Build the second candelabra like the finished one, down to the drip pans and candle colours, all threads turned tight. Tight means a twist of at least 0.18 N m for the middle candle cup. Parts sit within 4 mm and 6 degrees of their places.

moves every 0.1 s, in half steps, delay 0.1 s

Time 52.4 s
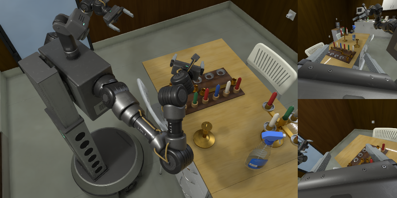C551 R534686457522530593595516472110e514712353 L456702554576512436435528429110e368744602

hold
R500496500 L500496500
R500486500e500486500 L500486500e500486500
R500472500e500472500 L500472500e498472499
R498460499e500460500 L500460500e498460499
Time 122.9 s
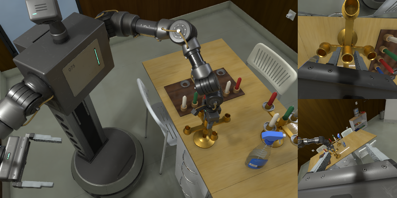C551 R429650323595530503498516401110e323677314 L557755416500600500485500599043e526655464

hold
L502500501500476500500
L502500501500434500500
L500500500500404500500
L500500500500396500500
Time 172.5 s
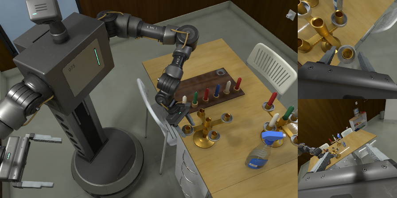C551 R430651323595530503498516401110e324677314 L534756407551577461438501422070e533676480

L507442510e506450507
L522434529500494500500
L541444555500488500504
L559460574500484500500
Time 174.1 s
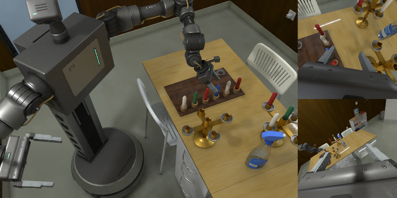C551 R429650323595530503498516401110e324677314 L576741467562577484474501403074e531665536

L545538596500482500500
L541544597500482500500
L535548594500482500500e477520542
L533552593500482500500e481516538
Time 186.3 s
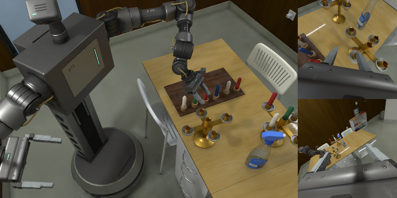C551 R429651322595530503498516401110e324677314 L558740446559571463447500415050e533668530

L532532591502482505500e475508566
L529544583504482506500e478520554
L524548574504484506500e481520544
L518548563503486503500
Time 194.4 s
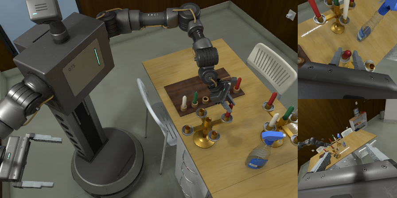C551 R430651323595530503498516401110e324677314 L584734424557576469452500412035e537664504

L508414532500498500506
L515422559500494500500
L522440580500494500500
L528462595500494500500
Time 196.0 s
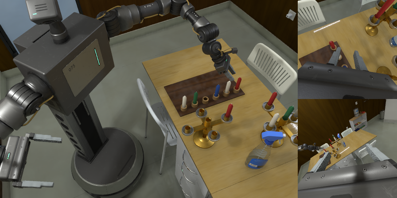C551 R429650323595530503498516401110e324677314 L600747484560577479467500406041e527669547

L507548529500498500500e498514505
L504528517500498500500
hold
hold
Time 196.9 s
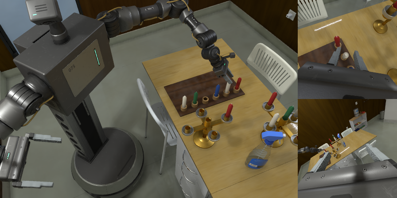C551 R429650323595530503498516401110e324677314 L602760490561577480468500405041e526675548

L498540499
L499530502
L500520500
L500514500
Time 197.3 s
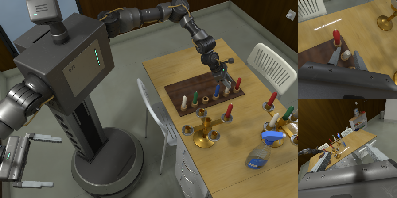C551 R429650323595530503498516401110e324677314 L602769490561577480468500405041e527680545

L501506498498500499500
hold
hold
L497498501500500500460
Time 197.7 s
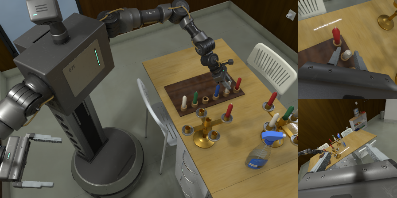C551 R430650323595530503498516401110e324677314 L602771490561576479468500405041e527681545

hold
L500500500
hold
hold
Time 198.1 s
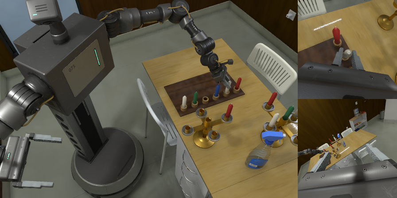C551 R429650323595530503498516401110e324677314 L602771490561576479468500405021e527681545

hold
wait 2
L500472500
L499442497
L497420488500502500500
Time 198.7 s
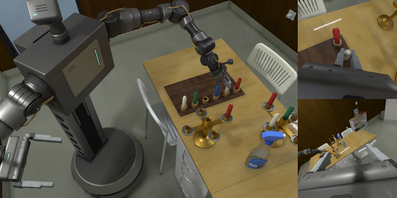C551 R430651323595530503498516401110e324677314 L602769490561577480468500405019e527680546

L487414475500504500500
L478418451500506500500e504458495
L471426432500508500500e510460482
L468432423500508500500e515464472
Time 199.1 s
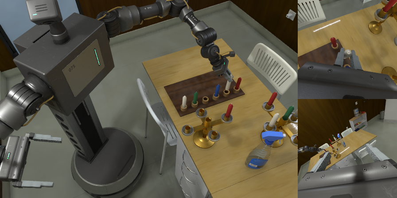C551 R429650323595530503498516401110e324677314 L599752484561576478466500406020e526672548

L466434419500508500500
L465436421502508501500
L465434421500510500500
L466438419500510500500
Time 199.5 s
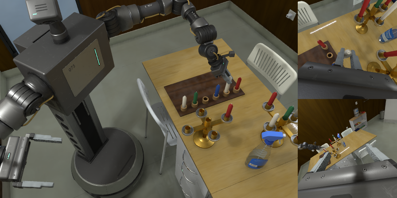C551 R430650323595530503498516401110e324677314 L592737467559576474460500408020e530665541

L464444419500508500500
L461450415500508500500
L461454411500508500500e514460428
L460464408500508500500
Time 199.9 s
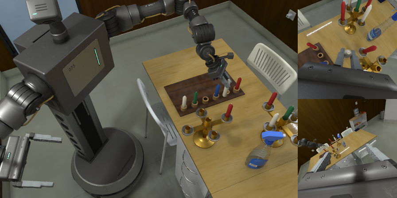C551 R430650323595530503498516401110e324677314 L584725450558576470454500411020e533658530

L457470405500508500500
L457482405500508500500
L458492403500510500500
L457504405500510500500
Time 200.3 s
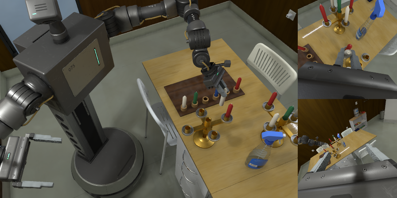C551 R429650323595530503498516401110e324677314 L575718429556576467449500414020e535652512

L456512402500508500500
L457518405500508500500e493504412
L456522406500508500500e489506412
L459520414500508500500
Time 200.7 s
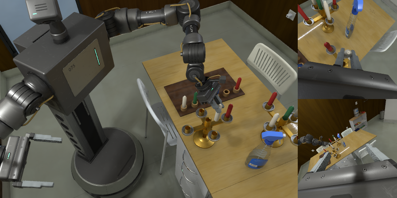C551 R430650323595530503498516401110e324677314 L565720408553576464443500418020e535652493

L464518423500508500500
L471518437498506499500
L479518454498504499500
L489510475
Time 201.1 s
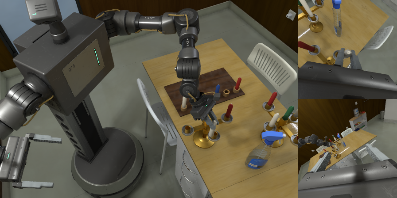C551 R429651322595530503498516401110e324677314 L557725391551576461439501421020e532655477

L497502492500502500500
hold
hold
hold
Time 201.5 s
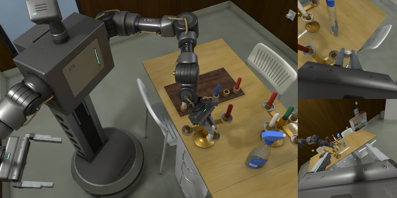C551 R429650323595530503498516401110e324677314 L556726388551576460438501422020e531656474

hold
L516502522
L533504543
L536506548
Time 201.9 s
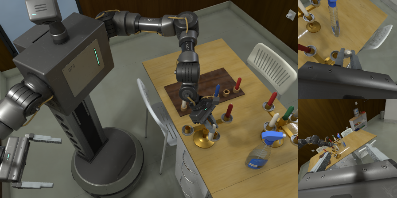C551 R429651322595530503498516401110e324677314 L558727391551576460438501422020e531657476

L529508539
L518506523
L510506513
L505512504
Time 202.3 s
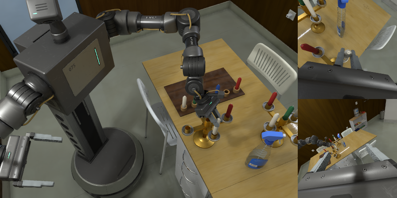C551 R430650323595530503498516401110e324677314 L564728398551576460438500422020e534658485

L501518503
L499522502
L499528502
L500528500e501510494
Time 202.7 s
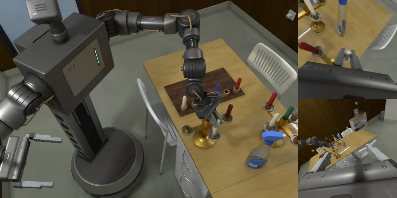C551 R429650323595530503498516401110e324677314 L564732399551576460438500422020e534660485

L500526500
L500516500
L500512500500500500515
hold
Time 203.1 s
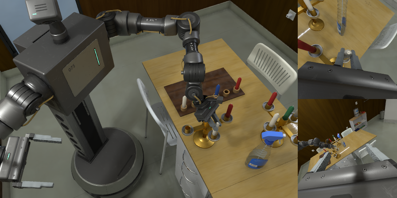C551 R429651323595530503498516401110e324677314 L564737398551576460438500422020e534663485

hold
hold
hold
hold
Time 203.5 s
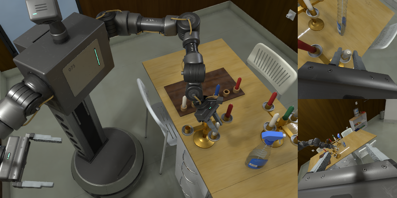C551 R430650323595530503498516401110e324677314 L564738398551576460438500422035e534663485

hold
hold
L501470503
L503440503
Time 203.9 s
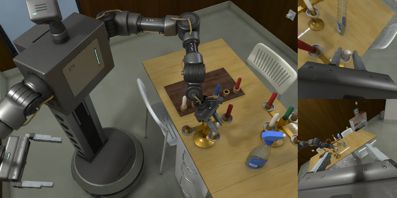C551 R429650323595530503498516401110e324677314 L564737398551576460438500422035e534663485

L511418514500496500500
L523416528500492500506
L544426550500488500500
L560448568500486500500
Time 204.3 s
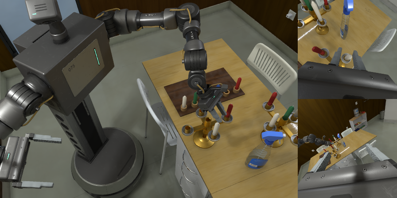C551 R429651323595530503498516401110e324677314 L568720402553576462441500419035e534654488

L570466579500484500500
L575478583500482500500e503486554
L573488582500482500500
L571492586500482500500
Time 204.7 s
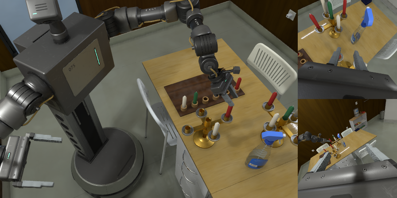C551 R430650323595530503498516401110e324677314 L583713420557576469451500413041e535650500

L566502588500482500500
L563510589500482500500
L559524594500482500500
L553534593500484500500
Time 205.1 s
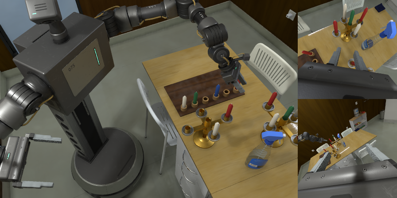C551 R429650323595530503498516401110e324677314 L597714438560576476463500407041e535651511

L545544592502484501500e499522543
L540548592500482500500e497520542
L535556590500482500500
L530560585501482498500
